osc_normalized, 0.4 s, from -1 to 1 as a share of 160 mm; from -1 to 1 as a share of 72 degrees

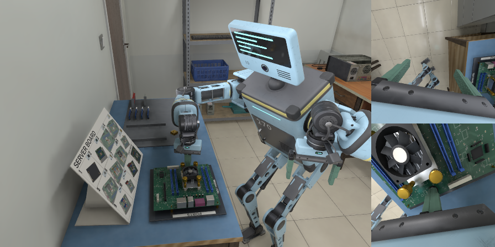R 553 -55 53, 0 1 -100, 77 -63 0, 0. L 380 379 225, -1 0 -100, 71 -71 -1, 110. Base. Camera 1016 716 751, -44 -76 -48, -86 51 -1

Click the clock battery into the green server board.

[-0.002, -0.007, 0.046, 0.000, 0.000, 0.000, 0.29, 0.000, 0.000, 0.000, 0.000, 0.000, 0.000, -1.00, 0.000, 0.000, 0.000]
